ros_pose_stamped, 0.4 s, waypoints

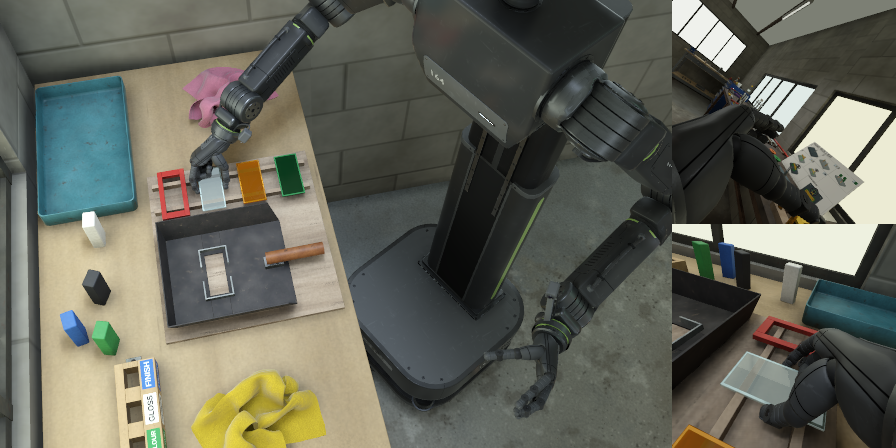R 442 -364 28, 23 46 -86, 89 -46 0, 31, tips 12 10 104, 12 70 105, 5 37 58, -8 34 52, -18 33 47. L 353 363 242, 94 -35 1, -33 -91 -26, 81, tips 13 10 103, 18 -89 104, 3 -89 105, -11 -90 102, -24 -88 86. Base. Camera 811 451 1344, -34 -37 -86, -77 64 2
right_pose: {position: {x: 0.4418, y: -0.3644, z: 0.0277}, orientation: {x: -0.823, y: -0.502, z: -0.227, w: 0.140}}
right_gripper: {position: 0.0306}
right_thumb: {thumb_x: 0.0124, thumb_y: 0.0101, thumb_z: 0.1043}
right_index: {index_x: 0.0122, index_y: 0.0695, index_z: 0.1051}
right_middle: {middle_x: 0.0052, middle_y: 0.0370, middle_z: 0.0575}
right_ring: {ring_x: -0.0081, ring_y: 0.0336, ring_z: 0.0519}
right_little: {little_x: -0.0176, little_y: 0.0328, little_z: 0.0470}
left_pose: {position: {x: 0.3533, y: 0.3627, z: 0.2424}, orientation: {x: 0.671, y: -0.215, z: 0.709, w: 0.031}}
left_gripper: {position: 0.0806}
left_thumb: {thumb_x: 0.0126, thumb_y: 0.0103, thumb_z: 0.1033}
left_index: {index_x: 0.0178, index_y: -0.0890, index_z: 0.1043}
left_middle: {middle_x: 0.0033, middle_y: -0.0895, middle_z: 0.1053}
left_ring: {ring_x: -0.0106, ring_y: -0.0901, ring_z: 0.1021}
left_little: {little_x: -0.0236, little_y: -0.0879, little_z: 0.0857}
base: {forward: 0.0000, left: 0.0000, turn_left: 0.000}

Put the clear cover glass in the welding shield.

right_pose: {position: {x: 0.4444, y: -0.3602, z: 0.0629}, orientation: {x: -0.823, y: -0.502, z: -0.228, w: 0.140}}
right_gripper: {position: 0.0158}
right_thumb: {thumb_x: 0.0126, thumb_y: 0.0173, thumb_z: 0.1036}
right_index: {index_x: 0.0127, index_y: 0.0626, index_z: 0.1046}
right_middle: {middle_x: 0.0052, middle_y: 0.0369, middle_z: 0.0554}
right_ring: {ring_x: -0.0080, ring_y: 0.0335, ring_z: 0.0493}
right_little: {little_x: -0.0176, little_y: 0.0338, little_z: 0.0445}
base: {forward: -0.0001, left: 0.0000, turn_left: 0.000}
